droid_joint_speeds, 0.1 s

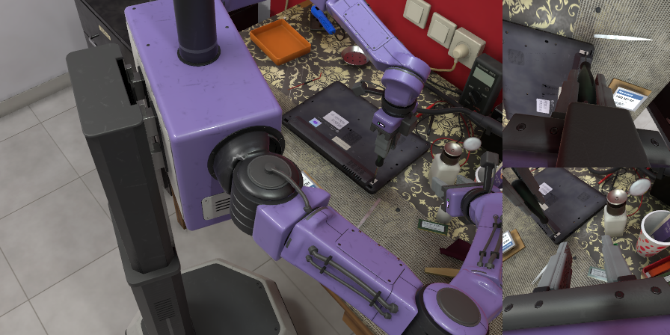R joints 84 67 73 103 -28 -41 112, 511 -168 178, 20 79 -58, 97 -24 0, 42. L joints 89 16 79 94 60 94 166, 448 -20 161, 0 0 -100, -90 -43 0, 23. Torso joints 785. Base. Camera -107 -685 1096, 21 59 -78, 94 -34 -1

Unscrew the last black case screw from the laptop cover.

[0.01, 0.01, 0.00, 0.02, -0.01, 0.01, 0.00, 0.55, 0.17, -0.01, -0.17, 0.06, 0.21, -0.17, -1.72, 1.00, 0.000, 0.000, 0.000, 0.00]
